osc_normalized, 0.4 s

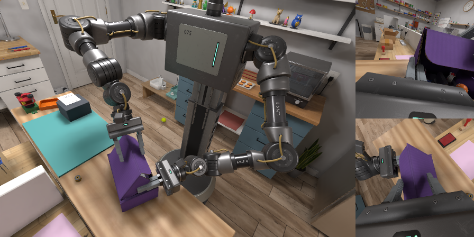R 564 13 1033, 29 54 -79, 87 -49 -1, 62. L 614 94 972, 86 -50 -3, -50 -86 -1, 2. Base. Camera 816 311 1510, -68 -37 -63, -54 83 9

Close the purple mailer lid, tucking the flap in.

[0.002, -0.002, -0.007, -0.006, -0.003, -0.006, 0.28, 0.000, 0.000, 0.000, 0.000, 0.000, 0.000, 1.00, 0.000, 0.000, 0.000]
